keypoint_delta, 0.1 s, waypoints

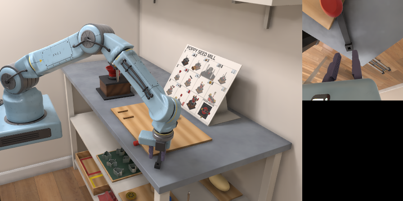R 46 594 875, -2 99 13, 97 5 -22, 30. Camera 644, 1 40 92, 100 -2 0

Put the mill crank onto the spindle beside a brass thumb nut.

R501511502501500497501500498
